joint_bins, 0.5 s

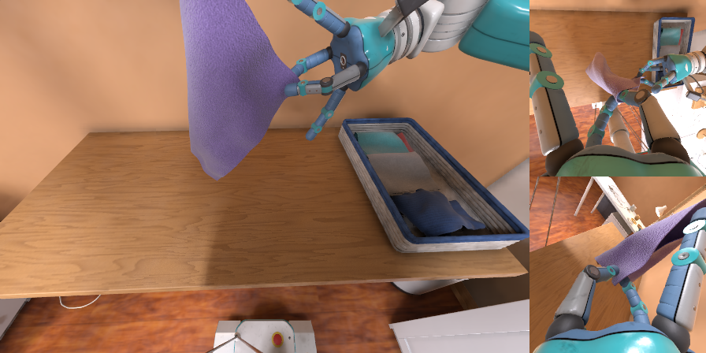R joints 43 37 -46 89 121 -63 16, 413 -34 246, -27 91 -33, 96 28 0, 0, tips 0 -6 122, 98 0 106, 0 7 121, -98 0 106. L joints 105 53 -83 115 -82 66 39, 419 74 385, 23 -24 -94, 66 -68 33, 0, tips 0 6 122, 98 0 107, 0 -8 122, -99 0 106. Torso joints 632. Base. Head 0 48. Camera 155 0 354, 67 0 -74, 0 -100 0

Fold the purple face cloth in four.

132 158 118 173 98 153 178 0 128 128 128 128 128 128 128 128 128 128 128 128 115 139 129 134 139 109 161 0 128 128 128 128 128 128 128 128 128 128 128 128 128 128 128 128 128 128
